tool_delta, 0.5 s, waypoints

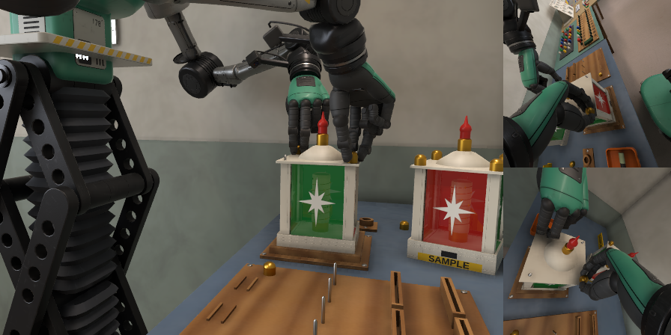R 152 55 613, 0 100 -1, 66 1 75, 10, tips 15 34 124, 24 59 125, 6 60 125, -10 40 58, -21 40 53. L 86 57 746, 1 100 1, 6 -1 100, 9, tips 16 -36 124, 24 -60 125, 6 -58 124, -10 -40 59, -21 -39 54. Base. Camera 1028, 0 13 99, 100 0 0

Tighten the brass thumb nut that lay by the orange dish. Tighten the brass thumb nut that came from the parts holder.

R500502499499501614490t501514496i499496498m500494497r500501499l500501499 L499499497501500615491t500487495i499506498m500504498r500499497l500499498 B500500500
